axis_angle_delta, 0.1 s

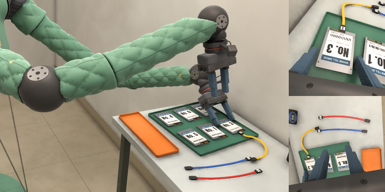R 1021 -87 247, 28 -6 -96, -64 -75 -14, 34. L 1059 177 20, 63 -46 -63, -59 -81 0, 77. Camera 1023 -1119 671, -20 88 -42, 96 26 10

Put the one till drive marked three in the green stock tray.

right position: 0.0 0.0 0.0
left position: -0.2 0.0 1.7
